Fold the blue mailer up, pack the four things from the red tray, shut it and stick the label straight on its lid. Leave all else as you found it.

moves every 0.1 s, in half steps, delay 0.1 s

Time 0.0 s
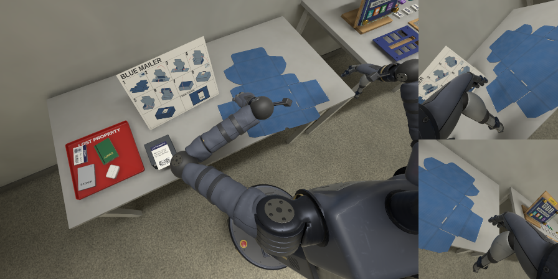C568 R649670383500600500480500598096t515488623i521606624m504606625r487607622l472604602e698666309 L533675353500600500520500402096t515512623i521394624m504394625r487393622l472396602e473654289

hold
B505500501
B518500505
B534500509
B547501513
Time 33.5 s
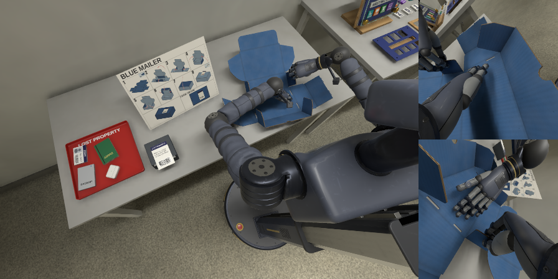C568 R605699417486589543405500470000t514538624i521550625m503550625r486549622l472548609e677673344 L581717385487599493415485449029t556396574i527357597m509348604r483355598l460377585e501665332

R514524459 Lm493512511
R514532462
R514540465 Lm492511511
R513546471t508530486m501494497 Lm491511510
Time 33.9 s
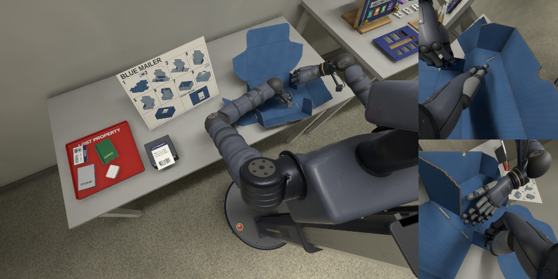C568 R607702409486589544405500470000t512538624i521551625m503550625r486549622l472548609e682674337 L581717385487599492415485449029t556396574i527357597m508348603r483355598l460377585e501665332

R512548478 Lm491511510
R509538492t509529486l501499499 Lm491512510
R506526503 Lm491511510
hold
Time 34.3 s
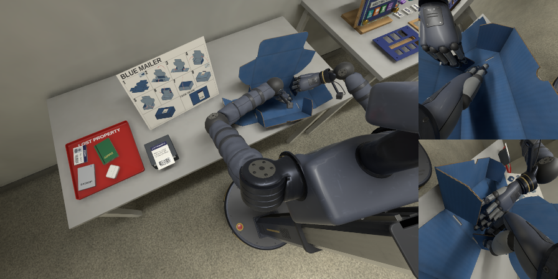C568 R608706404486589543405500469000t514539624i521551625m504550625r486549622l472549609e684675334 L581717384487599492415485449029t556396574i527357597m506348602r483355598l460377585e501665332

Lm491512511
hold
R504520504496504498500
R507524496492508497500 Lm491512511
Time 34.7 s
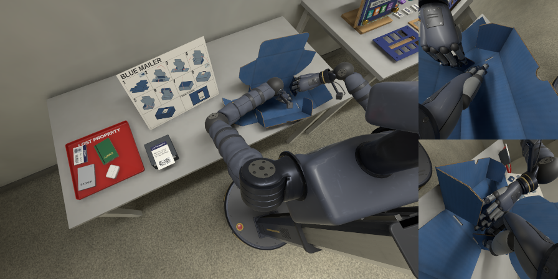C568 R608706404486589544405500470000t514539624i521551625m504550625r486549622l472549609e684675334 L581717384486599492415484449029t556396574i527357597m505347602r483355598l460377585e501665332

R509526489489510497500 L489510503
R507522493490508498500 L482488493493498510500
Rm501494497r502492496l499499500 L476458481493500510500
L475430465494502508500m495509509
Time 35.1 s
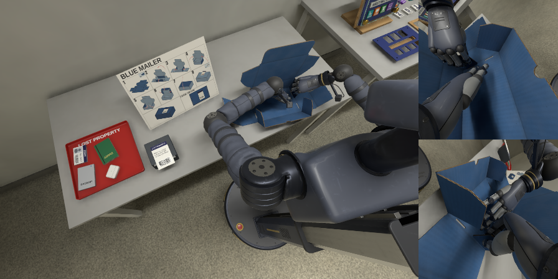C568 R608708403489591541404500473000t514539624i521551625m504550625r486549622l472549609e685676332 L578713382484598491415482450025t556396574i527357597m497356611r483355598l460377585e498663332

L478410451m503497498
R504512499 L477404444m507492493
L486414439499498499500m508492493
L510440430500494494500m505493493
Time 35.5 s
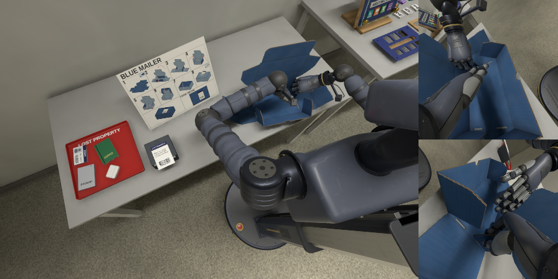C568 R609708402489591541404500474000t515539624i521551625m504550625r486548622l472549609e685676332 L574695371483598490415481451027t556396574i527357597m502351607r483355598l460377585e490657332

L536468419503490489500m502496495
L554494415505486485500
L564512417506482483500
L571520418505482482500
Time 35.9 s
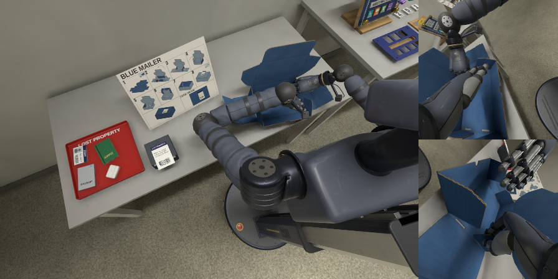C568 R609708402489591541403500474000t515539624i521551625m504550624r486548622l472548609e685676332 L584692353494600493419491442029t556396574i527357597m504347602r483355598l460377585e492664328

L571522418506482480500
Rm500495498r503493497 L571522418507482482500e546560473
L565530424506484483500
L555554442500488486500
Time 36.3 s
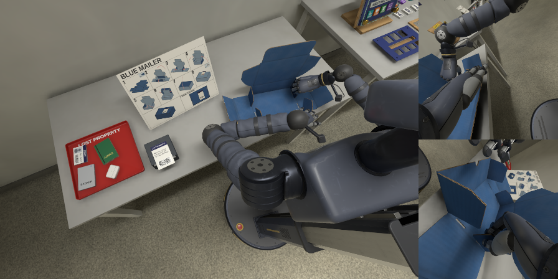C568 R609708402489591541403500474000t515539624i521551625m504550625r487549622l472548609e685676332 L599697336508600498427505432029t556396574i527357597m504347602r483355598l460377585e501677322

L540578464499492490500
L523592492504496496500
L508588514508498500500
L499562531515500505500e492506488
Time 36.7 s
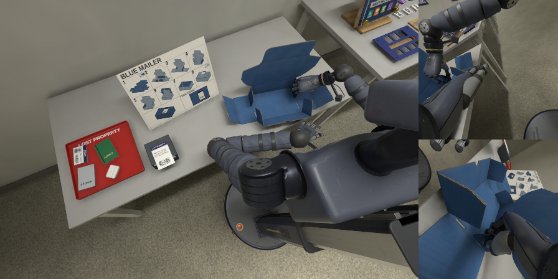C568 R609708402489591541403500474000t515539624i521551625m504550625r488548622l472548609e685676332 L605714333512599501430509429029t556396574i527357597m504347602r483355598l460377585e503685312

L493532539520500506500
L492504538
L491488534
L491478534501500499500
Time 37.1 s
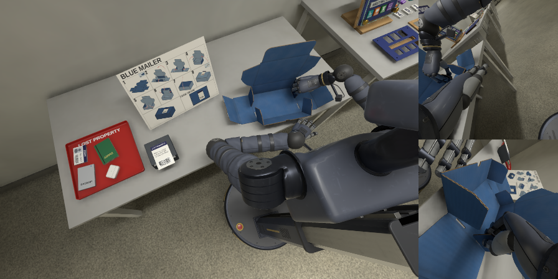C568 R609708402489591541403500474000t515539624i521551625m504550625r488548622l472548609e685676332 L604716342510599510430514430029t556396574i527357597m504347602r483355598l461377585e502684314

L491476534l499500500
L491478534500500500500
Rt508529486m501496498r501494496l501499500 L492482535
L492488532
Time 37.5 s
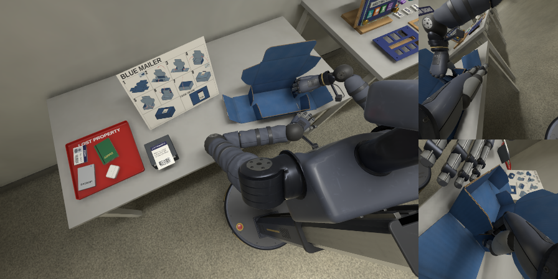C568 R609708402489591541403500474000t515539624i521551625m504550625r488548622l472548609e685676332 L602713347510599510430514430029t556396574i527357597m504347602r483355598l462379587e500680318

R503514500503502497500 L492492530l498498497
R501516499519506493500 L495496524l497498497
R502518496537512492500 L497498517l497497496
R500518494550514494500 Ll496497496
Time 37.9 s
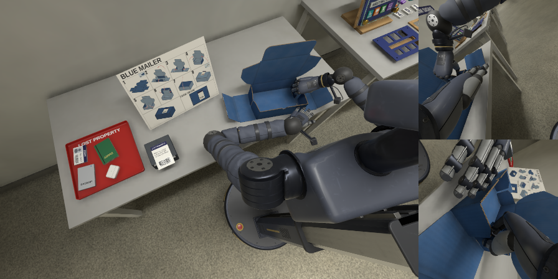C568 R609708403494584554403506479000t515539624i521551625m504551625r488548621l472548609e687676328 L601712352510599510430514430029t556396574i527357597m504347602r483355598l462379587e499678319

R500518494554514496500
R502518496548512498500 Ll496497496
R500516497541508502500 Ll497497496
R501514499532506505500m500494497r501495497
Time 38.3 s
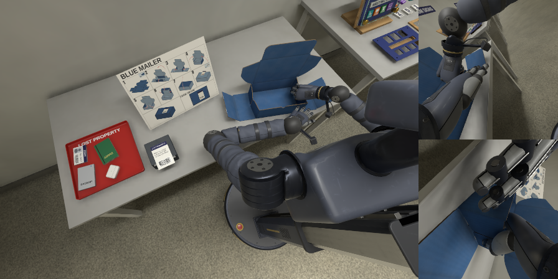C568 R609709403499560580401512490000t516539624i521551625m504551625r488548621l472548609e689681314 L601712352510599510430514430029t556396574i527357597m504347602r483355598l459378586e499678319

R501514499524502505500 L500500503l498497496
hold
hold
Rt504529486m500496498r501497498 Ll499498498
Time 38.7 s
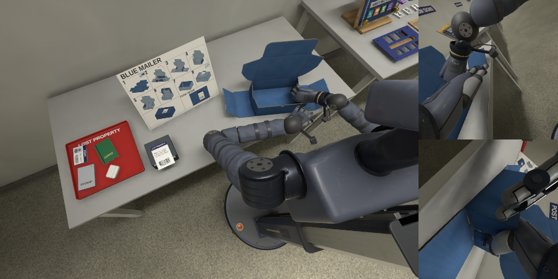C568 R609709403499553585401511491000t517539624i521552626m504550625r488548620l472548609e688682310 L601712353510599510430514430029t556396574i527357597m504347602r483355598l459376584e499678319

hold
L501500499e498496504
L503502489l499498497
L508504479
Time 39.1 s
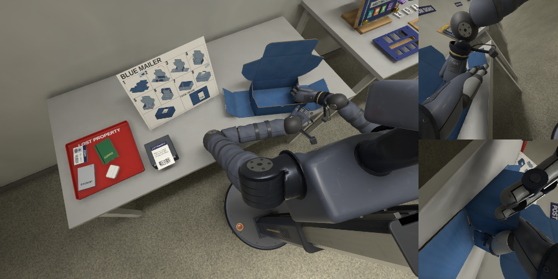C568 R609709403499553585401511492000t517539624i521552626m503550625r488548620l472548609e688682310 L601712352510599510430514430029t556396574i527357597m504347602r483355598l459375583e499678319

L509508469l501500499
Rt504528487r500498499 L505506465496500498500l501500500
L494494462482500495500l501500500
L480482461463500494500
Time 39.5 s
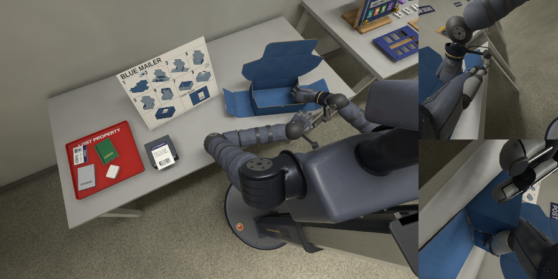C568 R609709403499553585401511492000t517539624i521552626m503550625r488548620l472548609e688682310 L602712344512599505430511429029t556396574i527357597m504347602r483355598l460377585e499680317

L466468453448500489500
L453460445441502487500l500499499e445470497
L429454452444502490500
Rt503528486i498483492 L406452468452502493500
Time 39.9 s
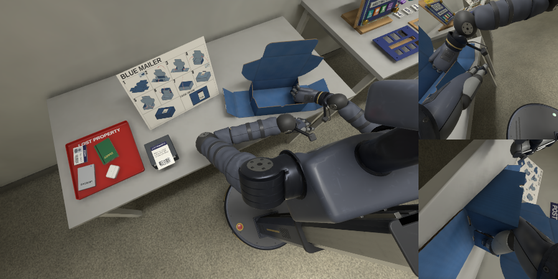C568 R609709403499553585401511492000t517539624i521552626m503551625r488548620l472548609e688682310 L591704332518592467430489430029t556396574i527357597m504347602r483355598l460376585e488675316

L390454486466504499500l500499499
L383458502480504502500
R503514500503500500500t501529486i494485493 L380460510486504505500
L378462511489506505500
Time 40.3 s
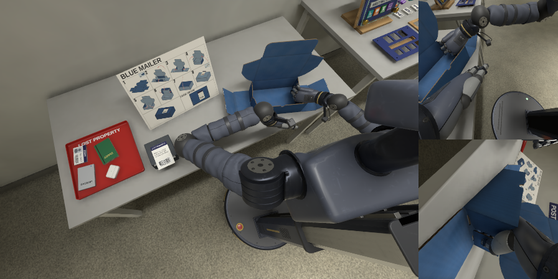C568 R609708403498552585401511492000t518539624i524552626m503550625r488548620l472548609e688682309 L567694330517585450428476434029t556396574i527357597m504347602r483355598l460376584e469662308

Ri495483493m501496498 L379462513489506505500
Ri500481492m501494497 L379466513490506504500
L378476517493508504500
L378488523499510501500
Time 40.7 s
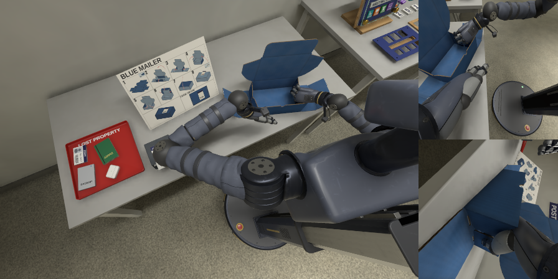C568 R609708403498552585401511492000t517540624i520552626m504551625r487548620l472548609e688682310 L541687333512582445426470440029t556396574i527357597m504347602r483355598l460376584e456650296

L379500530504512499500
L379510533507514499500
L380516534510516499500
L380516534511518497500
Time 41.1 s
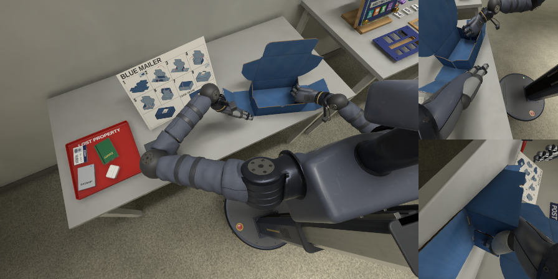C568 R609708403499553585401511492000t516540624i519552626m504551625r487549620l472548609e688682310 L515689340509585448420474446029t556396574i527357597m504347602r483355598l460376584e450645286

L380516534511516497500
Rt502527487i500481491r501498499 L385520533516516499500
L396534533528514501500e493488481
L414548529540512504500
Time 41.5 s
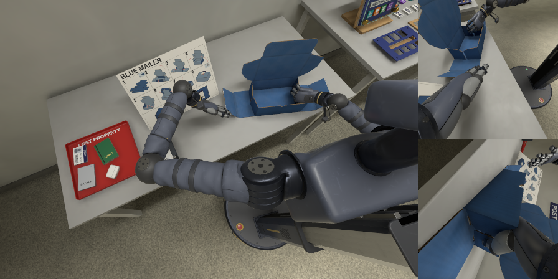C568 R609708403499553585401511492000t517540624i522552626m504550625r488548620l472548609e688682310 L491694347505591459414483452029t556396574i527357597m504347602r483355598l460376584e449643282

Rt501528486i497482492r500499500 L450556520549506505500
L481558512552502505500
L498550507547500505500
L500536506534500504500
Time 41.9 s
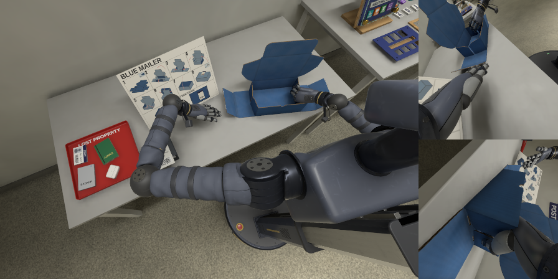C568 R609708403498552585401511492000t517539624i524552626m504550625r488549621l472548609e688682309 L484706351501600492413497451029t556396574i527357597m504347602r483355598l460376584e448641271

L500518503517500503500
hold
hold
Rt499528486 L506512541500508500500
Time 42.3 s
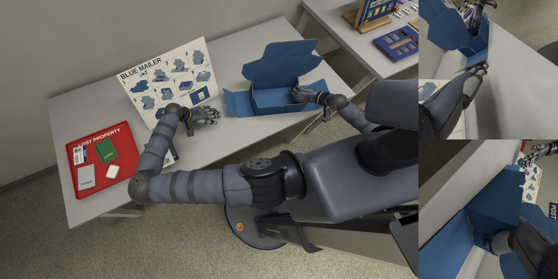C568 R609708403498552585401511492000t517539624i524552626m504550625r488549621l472548609e688682309 L484708352500600500413500450029t556396574i527357597m504347602r483355598l460376584e447641268

L511526581500516500500
L515532599500520500500
R501514501 L516532592500520500500
L541532560500512500500
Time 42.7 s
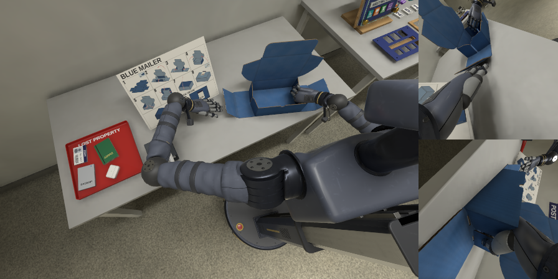C568 R609708403498552585401511492000t517539624i524552626m504550625r488549621l472548609e688682309 L486714370500600500407500462029t556396574i527357597m504347602r483355598l460376584e454653287

L564534527e520522536
L569526509
L562512507
L547498505501500499500
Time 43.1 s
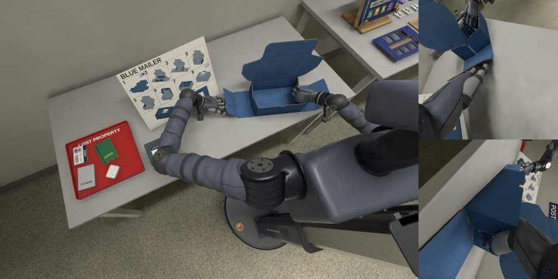C568 R609708403498552585401511492000t517539624i524552626m504550625r488549621l472548609e688682309 L499719374500600500407500464029t556396574i527357597m504347602r483355598l460376584e458657293

L534486504502500496500
L525474503502500493500m501499500
Rt499528486i495482491 L525466506504502490500m501497498
L532462511506506486500i500498498
